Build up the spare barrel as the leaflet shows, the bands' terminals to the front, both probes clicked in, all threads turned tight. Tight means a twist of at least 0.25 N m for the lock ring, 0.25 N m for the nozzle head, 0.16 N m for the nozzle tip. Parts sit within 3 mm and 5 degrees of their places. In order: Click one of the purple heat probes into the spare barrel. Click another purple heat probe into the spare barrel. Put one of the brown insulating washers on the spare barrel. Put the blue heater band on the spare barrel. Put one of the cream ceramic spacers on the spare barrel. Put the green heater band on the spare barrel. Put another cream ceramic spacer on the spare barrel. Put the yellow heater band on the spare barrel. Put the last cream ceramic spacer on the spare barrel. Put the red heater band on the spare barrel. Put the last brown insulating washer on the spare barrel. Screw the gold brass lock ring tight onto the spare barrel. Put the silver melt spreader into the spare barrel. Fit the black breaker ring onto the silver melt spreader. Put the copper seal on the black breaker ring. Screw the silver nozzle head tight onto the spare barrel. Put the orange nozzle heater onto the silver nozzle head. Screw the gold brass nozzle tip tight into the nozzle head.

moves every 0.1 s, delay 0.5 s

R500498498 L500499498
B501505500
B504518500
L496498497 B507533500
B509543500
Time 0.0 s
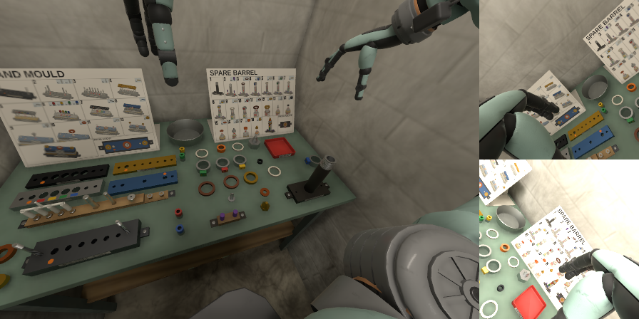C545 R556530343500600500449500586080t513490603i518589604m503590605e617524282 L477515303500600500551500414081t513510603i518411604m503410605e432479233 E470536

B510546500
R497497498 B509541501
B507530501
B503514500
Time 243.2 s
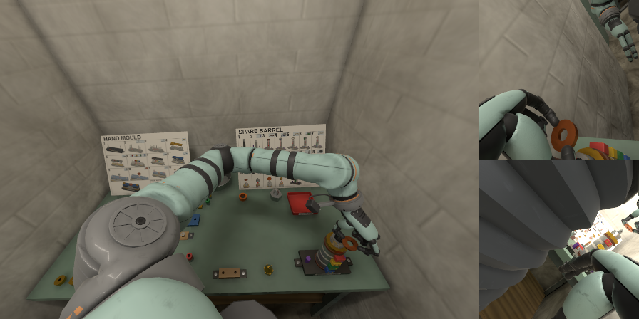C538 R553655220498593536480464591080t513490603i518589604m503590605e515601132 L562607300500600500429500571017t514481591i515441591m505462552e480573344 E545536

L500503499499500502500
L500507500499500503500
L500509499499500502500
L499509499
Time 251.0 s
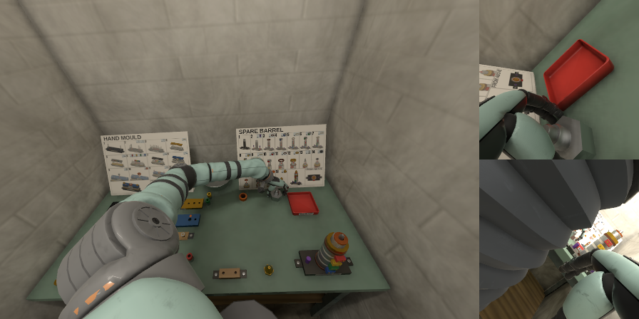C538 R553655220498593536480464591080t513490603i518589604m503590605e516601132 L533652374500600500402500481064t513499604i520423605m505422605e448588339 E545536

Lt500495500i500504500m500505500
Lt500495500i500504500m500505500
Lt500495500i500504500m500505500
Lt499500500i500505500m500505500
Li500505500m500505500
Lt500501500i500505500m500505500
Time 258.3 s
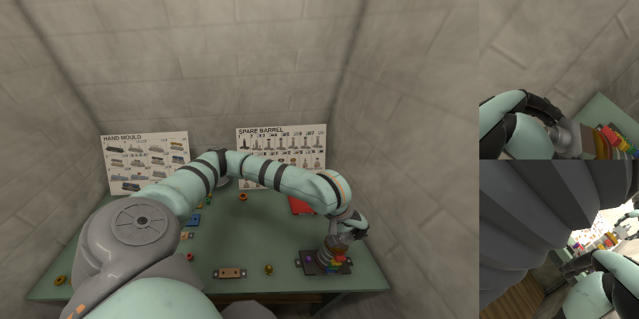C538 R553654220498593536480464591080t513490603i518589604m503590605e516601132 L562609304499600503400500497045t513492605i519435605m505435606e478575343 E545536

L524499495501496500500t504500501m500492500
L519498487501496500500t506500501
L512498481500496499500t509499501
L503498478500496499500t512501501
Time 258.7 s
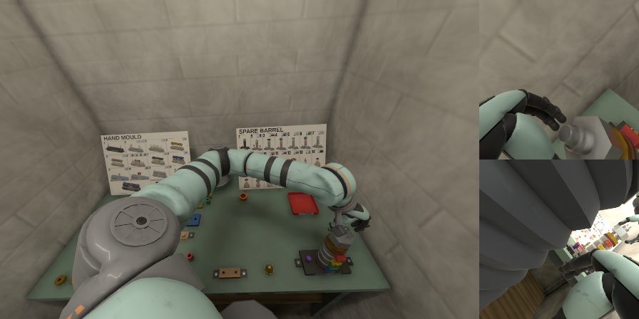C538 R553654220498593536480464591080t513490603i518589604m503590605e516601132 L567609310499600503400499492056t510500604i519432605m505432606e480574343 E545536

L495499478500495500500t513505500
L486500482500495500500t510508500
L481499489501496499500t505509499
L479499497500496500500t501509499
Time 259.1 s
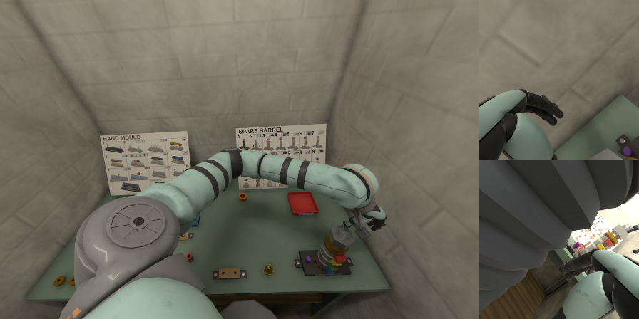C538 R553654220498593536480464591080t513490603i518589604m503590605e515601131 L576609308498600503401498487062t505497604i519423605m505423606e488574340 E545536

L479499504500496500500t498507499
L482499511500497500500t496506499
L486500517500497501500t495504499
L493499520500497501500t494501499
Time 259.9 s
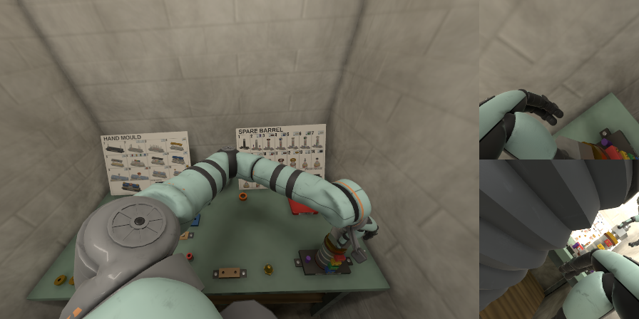C538 R553655220498593537480464591080t513490603i518589604m503590605e515601132 L566610303499600503403499476069t521504604i519423605m505423606e486575341 E545536

L522499500500497500500t500492501
L520498492500497500500t504493501
L515498485501496500500t507494501
L507498480501496499500t509497501
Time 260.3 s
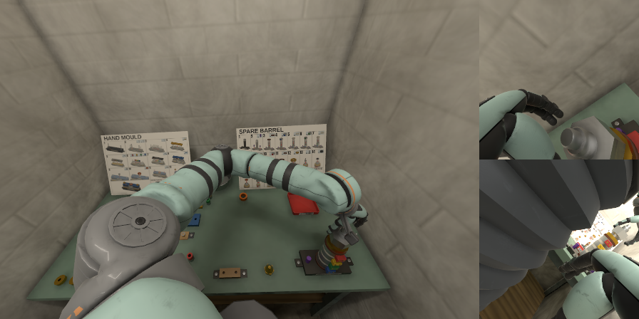C538 R553654220498593536480464591080t513490603i518589604m503590605e516601132 L567610311498600503404499471071t511506603i519423605m505423606e483574343 E545536

L500498478500496499500t510502501
L492499480500496500500t510506501
L485500484500496500500t508510500
L480500491500496499500t504511500
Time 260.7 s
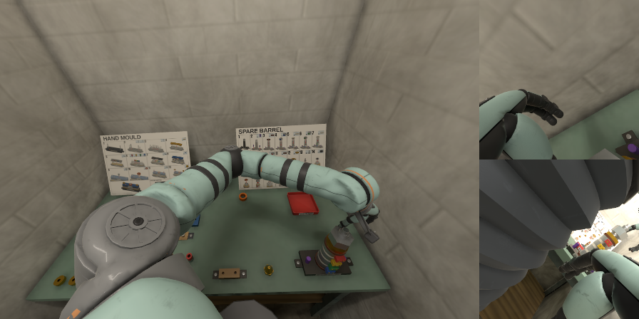C538 R553654220498593536480464591080t513490603i518589604m503590605e515601132 L575610311497600502406498466062t504497604i519423605m505423606e488573340 E545536

L478499499500496500500t500511499
L479499507500497500500t497509499
L482499514500497500500t494507499
L489499519500497500500t493504499
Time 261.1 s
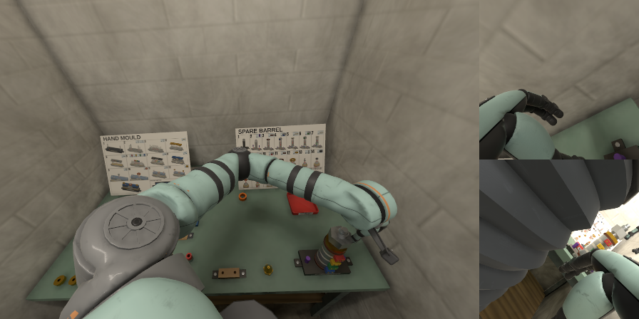C538 R553655220498593537480464591080t513490603i518589604m503590605e515601132 L574610304497600503408499460056t516491605i519423605m505423606e493573338 E545536

L496499521500497500500t492500500
L504499520500496501500t492497500
L511499519500496501500t494494501
L517498512500497500500t497493501
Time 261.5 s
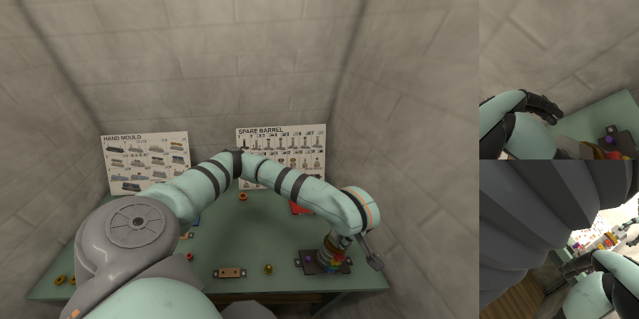C538 R553655220498593537480464591080t513490603i518589604m503590605e515601132 L566610304498600502411499455068t520503604i519423605m505423606e489574340 E545536

L521498505500497500500t500492501
L521499497500496500500t504492501
L518498489500496499500t507493501
L512498482501496499500t510496501
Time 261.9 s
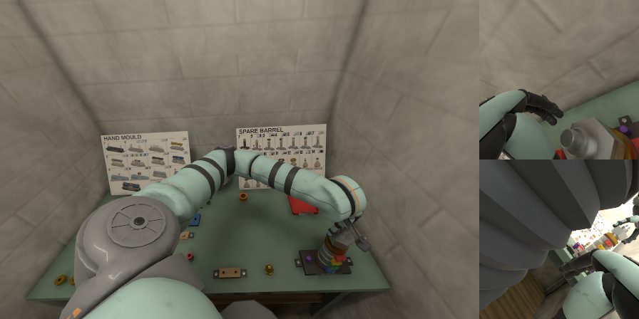C538 R553654220498593536480464591080t513490603i518589604m503590605e516601132 L565610312497600502413499450072t511507603i519423605m505423606e485573342 E545536

L505499478501496499500t512500501
L496499477500496500500t512505501
L488499480500496500500t509509501
L482499487500497500500t504511500
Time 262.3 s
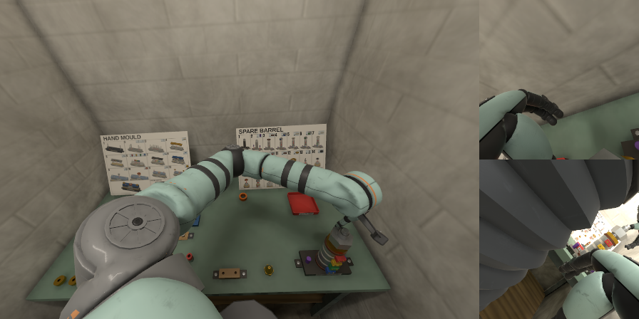C538 R553654220498593536480464591080t513490603i518589604m503590605e515601131 L573610314497600502416498446063t503498603i519423605m505423606e490573340 E545536

L479499495500497500500t500510499
L479499503500496500500t496508499
L480499510500496500500t495506499
L485499515500497500500t494504499e482502507
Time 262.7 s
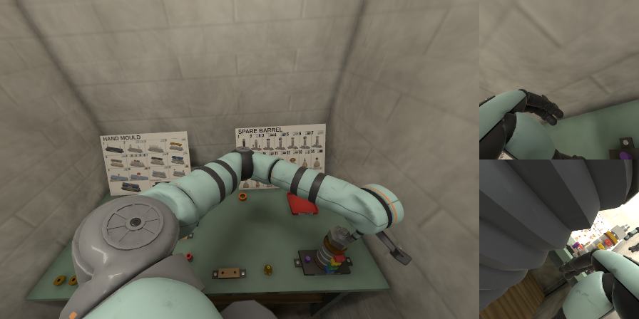C538 R552655220498593536480464591080t513490603i518589604m503590605e515601132 L573610306497600502419499441056t517491605i519423605m505423606e496573337 E545536

L491499520500497500500t492501500
L499499521500497500500t491497500
L506499521500497500500t492494501
L514499517500496500500t496492501
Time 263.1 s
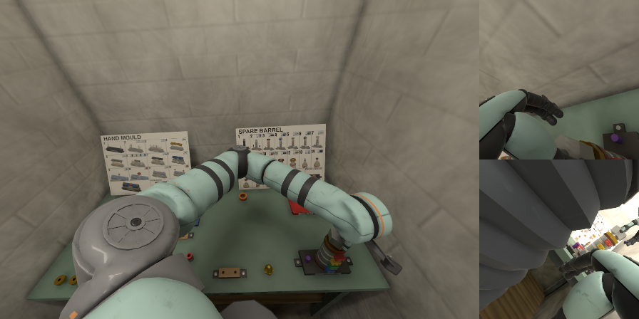C538 R553655220498593536480464591080t513490603i518589604m503590605e515601132 L566611305497600502423499437067t521502604i519423605m505423606e493572339 E545536

L519499510500496500500t500492501
L521499501500496500500t504491501
L520499493500496500500t507493501
L515499485500496500500t510496501
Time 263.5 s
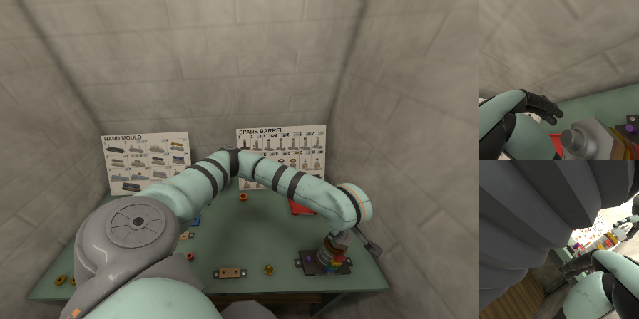C538 R553655220498593537480464591080t513490603i518589604m503590605e516601133 L563611313497600502426499433072t511507603i519423605m505423606e488573342 E545536

L509498480501496500500t511501501
L500499478501496499500t510506501
L493499478500497499500t507509501
L485499483500497500500t503511500
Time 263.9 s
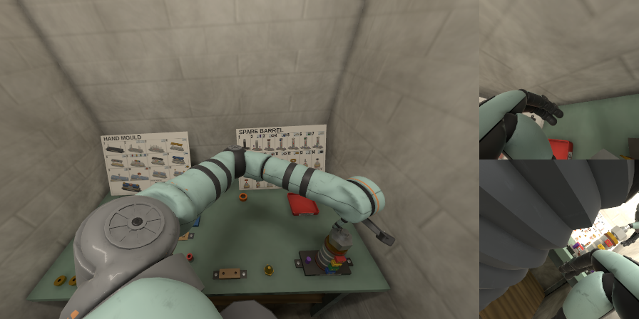C538 R553655220498593536480464591080t513490603i518589604m503590605e516601132 L570611317497600501430498429062t504497603i519423605m505423606e491573339 E545536

L480499490500497500500t500510499
L478499498500496500500t497509499
L478499505500497500500t494507499
L479499512t493504499
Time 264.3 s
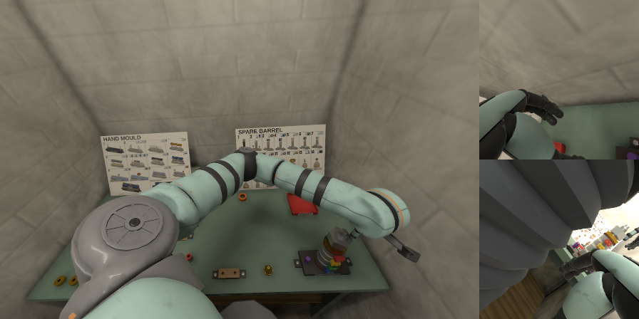C538 R553655220498593536480464591080t513490603i518589604m503590605e515601132 L573611309497600501434499425056t516491605i519423605m505423606e498572336 E545536

L482499514t492500500
L494499499t493497500
L505500482t496495500
L506499484500499501500t500495500
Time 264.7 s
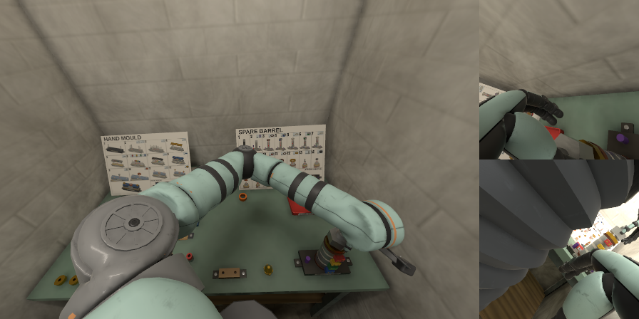C538 R553655220498593537480464591080t513490603i518589604m503590605e515601132 L565612306497600501438499422067t520503604i519423605m505423606e497571337 E545536

L502498493
Lt501498501
hold
hold
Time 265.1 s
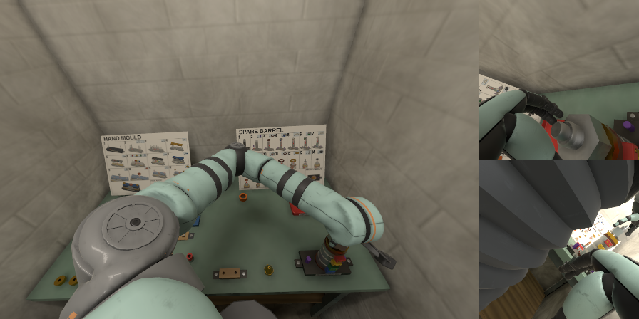C538 R553655220498593536480464591080t513490603i518589604m503590605e516601132 L561612307497600501438499421069t512504604i519423605m505423606e492571340 E545536

hold
L499499500
hold
L499499500
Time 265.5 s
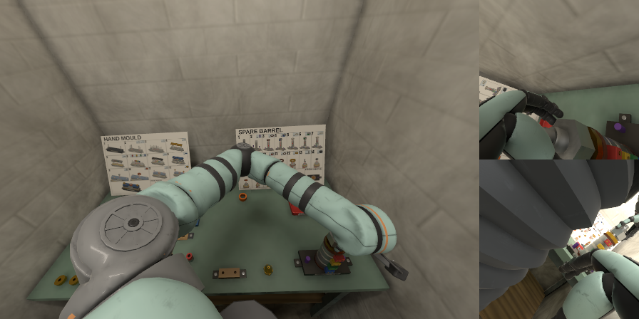C538 R553655220498593536480464591080t513490603i518589604m503590605e515601132 L562612304496600501439499421065t512500604i519423605m505423606e496570338 E545536

hold
hold
L499498500500488500500
L499498500500478500500
